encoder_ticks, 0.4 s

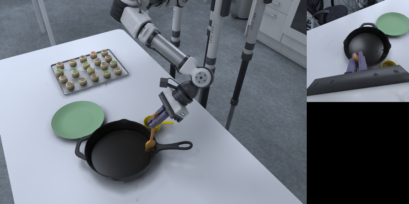R joints -21 102 -110 96 -117 99 -53, 620 451 930, 71 -15 -68, -19 -98 2, 6. Torso joints 662. Base. Camera 923 977 1590, -37 -63 -68, -87 50 0
1808,3204,796,3135,716,3169,1448,6,662,0,0,2048

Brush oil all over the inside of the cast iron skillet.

1757,3179,786,2933,703,3083,1326,0,662,0,0,2048
